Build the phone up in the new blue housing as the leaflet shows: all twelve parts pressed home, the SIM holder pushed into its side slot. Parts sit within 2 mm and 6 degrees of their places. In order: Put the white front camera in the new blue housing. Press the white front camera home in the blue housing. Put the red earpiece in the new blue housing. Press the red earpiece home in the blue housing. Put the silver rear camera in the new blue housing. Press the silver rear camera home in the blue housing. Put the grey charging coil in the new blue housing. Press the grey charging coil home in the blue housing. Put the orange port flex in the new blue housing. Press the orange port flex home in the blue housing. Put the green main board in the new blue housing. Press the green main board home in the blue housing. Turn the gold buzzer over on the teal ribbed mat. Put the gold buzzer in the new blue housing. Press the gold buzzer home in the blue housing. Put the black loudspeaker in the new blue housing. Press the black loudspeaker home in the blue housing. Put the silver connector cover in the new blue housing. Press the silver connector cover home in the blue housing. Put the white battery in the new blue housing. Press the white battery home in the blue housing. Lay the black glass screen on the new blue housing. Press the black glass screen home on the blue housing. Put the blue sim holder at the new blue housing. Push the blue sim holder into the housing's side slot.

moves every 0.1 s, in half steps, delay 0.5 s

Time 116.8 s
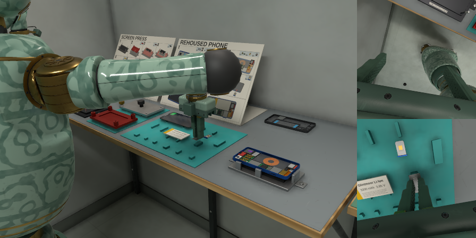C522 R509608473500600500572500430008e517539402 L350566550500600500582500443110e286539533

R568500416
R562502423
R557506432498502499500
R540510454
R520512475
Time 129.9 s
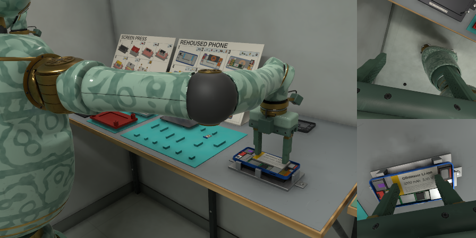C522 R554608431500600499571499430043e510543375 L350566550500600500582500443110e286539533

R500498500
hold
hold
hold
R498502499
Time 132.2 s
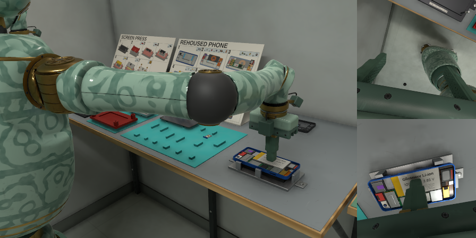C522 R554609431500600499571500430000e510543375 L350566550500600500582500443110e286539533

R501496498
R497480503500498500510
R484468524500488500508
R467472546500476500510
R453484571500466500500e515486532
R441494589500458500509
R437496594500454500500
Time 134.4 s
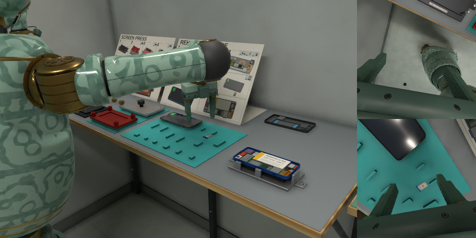C522 R510604499500600499593500536074e515538425 L350566550500600501582500443110e286539533

R480530530501484498500
R494528513
R499516502
hold
R501500498
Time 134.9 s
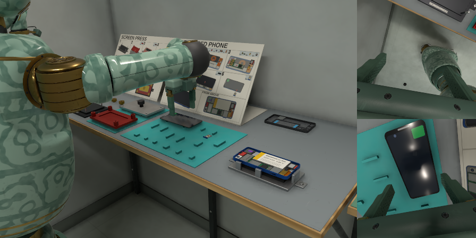C522 R496606521499600499573501568089e506542448 L350566550500600501582500443110e286539533

hold
R500502500502502501497
R500508500
R501518498
R501520498
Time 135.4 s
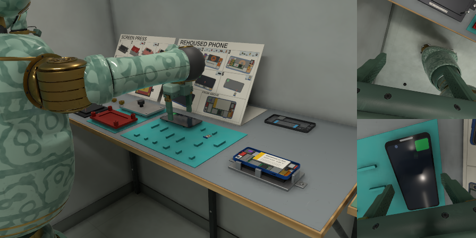C522 R494611524500600499570500572089e503546453 L350566550500600500582500443110e286539533

R500516500
R500510500
hold
hold
R498498499500500500496
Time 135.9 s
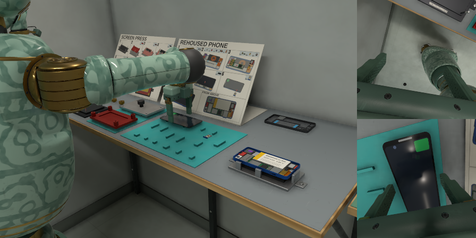C522 R494614524500600500570500571086e503547452 L350566550500600500582500443110e286539533

hold
hold
R501498498
R501498498502500501497
hold
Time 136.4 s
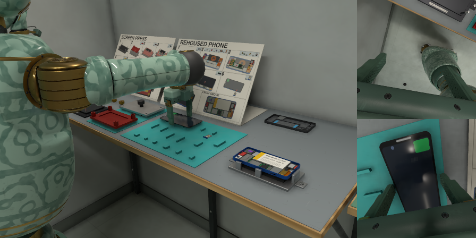C522 R494615524500600500570500571086e503548453 L350566550500600500582500443110e286539533

hold
hold
R500500500500500500496
hold
hold
hold
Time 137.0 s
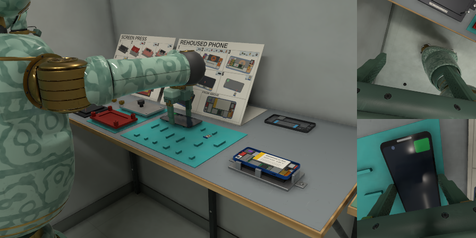C522 R494615524500600501570500571079e503548452 L350566550500600500582500443110e286539533

R500480500500500500497
R501462498
R508446488
R517446474
R537462449
R555486423e541484429
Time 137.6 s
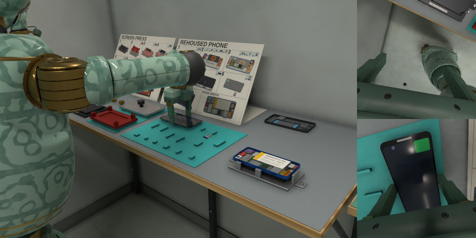C522 R494615524499600500570500571077e503548452 L350566550500600500582500443110e286539533

R566498409
R567500406
R567500406
R568500404
R570500404
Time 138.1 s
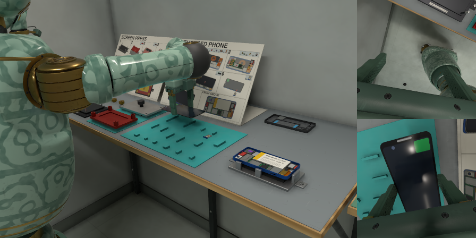C522 R500604516500600501570500571077e510542441 L350566550500600500582500443110e286539533

R570502404
R567500406
R566500408
R568500408
R569500406
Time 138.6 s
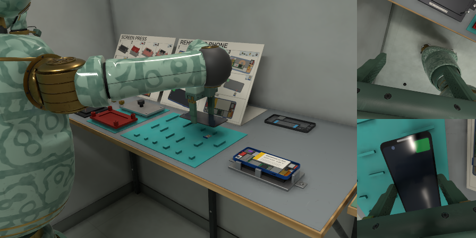C522 R515604494500600501570499571077e516542421 L350566550500600500582500443110e286539533

R567500406
R566498408
R565500413
R555502423
R541504443
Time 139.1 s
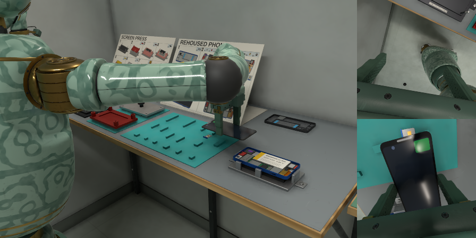C522 R533604469499600501570500571077e517543398 L350566550500600500582500443110e286539533

R523508465
R511506485
R504502495
hold
hold
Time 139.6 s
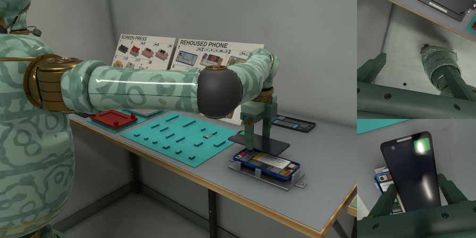C522 R550605446499600501570500571077e513544383 L350566550500600500582500443110e286539533

R495500490
R492502479
R489504469501502498500
R488504465
R486504464
